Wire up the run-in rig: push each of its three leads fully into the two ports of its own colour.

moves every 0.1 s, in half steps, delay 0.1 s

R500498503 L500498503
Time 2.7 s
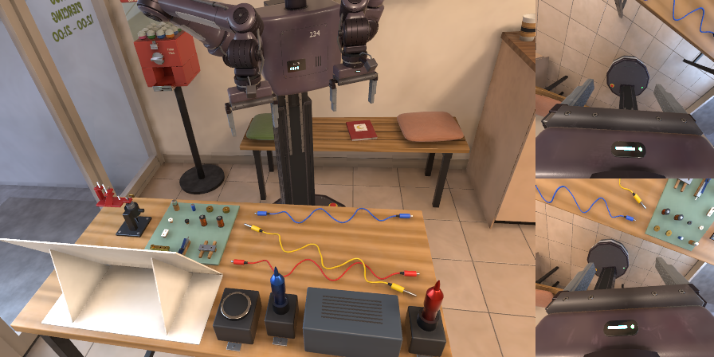C538 R477626471500600500403500477110e419544518 L551629499500600500403500477110e589523562

R501494501 L503496503
R503484503e503484497 L503486503e499486496
R501470504e503470497 L503470503e500470494
R501458504e503460497 L500458503e499460496
R501448504e504456499 L500450503e499458501
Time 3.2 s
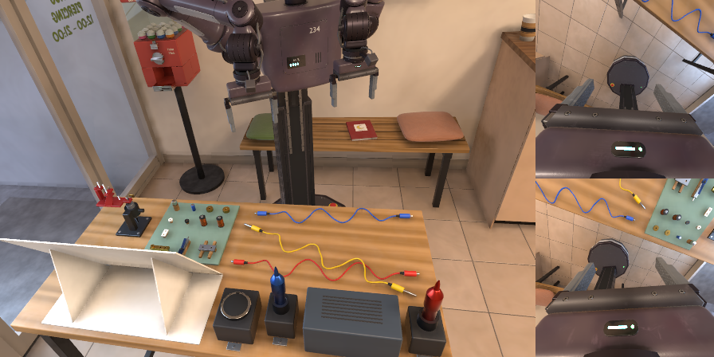C538 R477622471500600500403500477110e419540518 L551624499500600500403500477110e589520562

R501448501e506456500 L501450504e499458501
R501458501e506458497 L501456504e500460497
R500458503e504458496 L501458501e499460496
R500458503e503458497 L501460501e499460496
R503460503e503460497 L503462503e499462496
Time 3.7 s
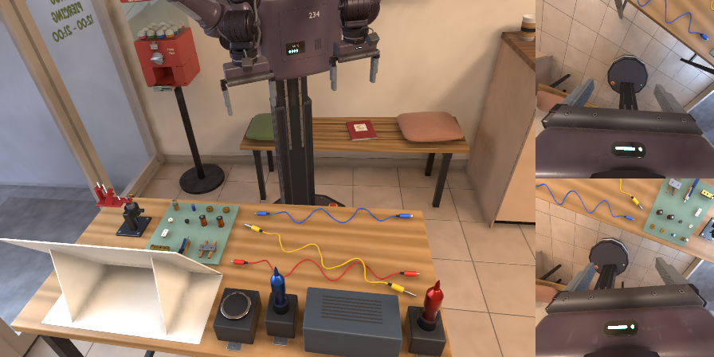C538 R477609471500600500403500477110e419529518 L551611499500600500403500477110e589508563

R501460504e504460496 L501460504e499462496
R501460504e504460496 L501460504e499462496
R501462504e504460496 L500460503e500462494
R500462503e503462494 L501462501e499462493
R501468501e501464493 L501470501e499462490
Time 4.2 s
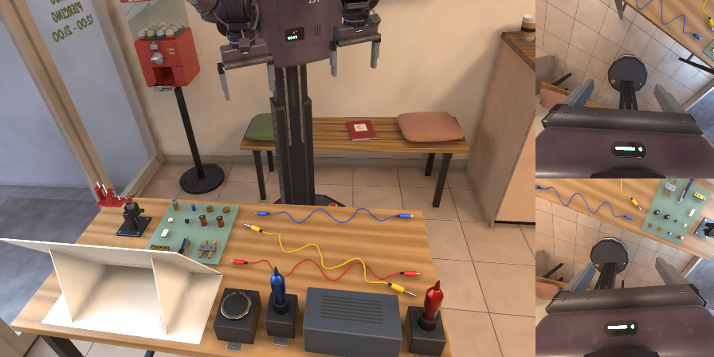C538 R477598471500600500403500477110e419517518 L551600499500600500403500477110e589497563

R503480503e503474492 L501482504e497472489
hold
hold
hold
hold
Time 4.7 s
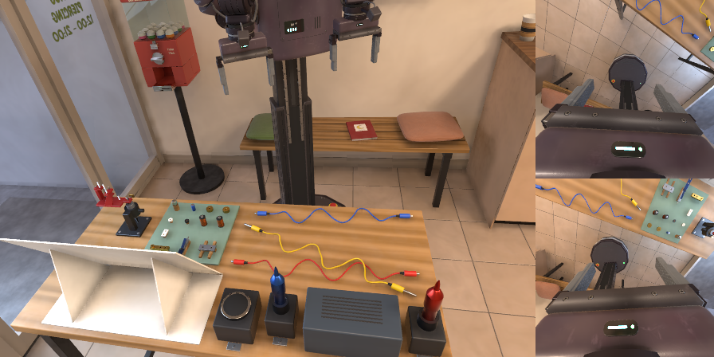C538 R477595471500600501403500477110e419512517 L551597500500600500403500477110e589491562

hold
B501501499
L501498501 B506503494
B514506487
B523510480
B530513474
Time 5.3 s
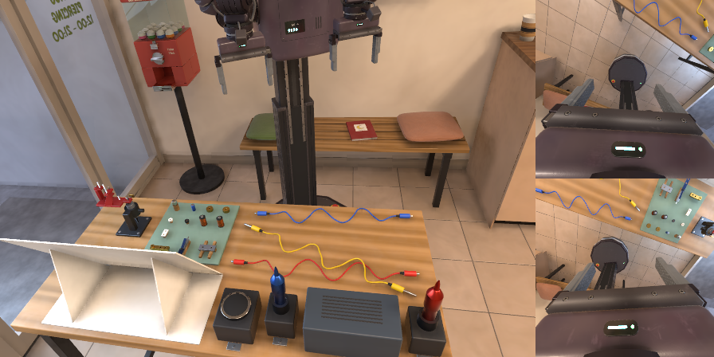C538 R476594469500600500402500479110e420512517 L551597496500600500402500479110e590491558

B536515468
B541517463
B545519459
B547519457
B549520456
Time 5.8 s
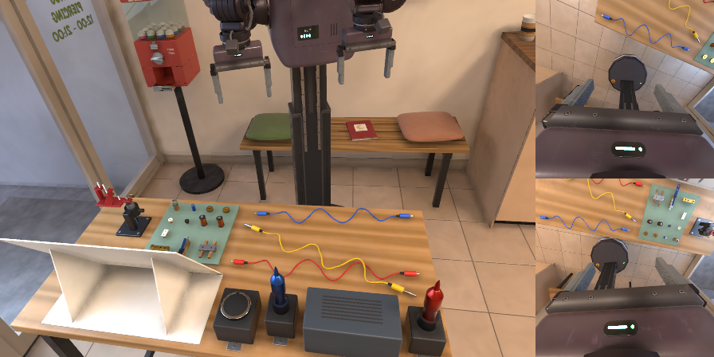C538 R475595454500600501400500493110e425512511 L552597470500600500400500493110e599491529

B549520456
B548520456
B546518459
B542517462
B537516467
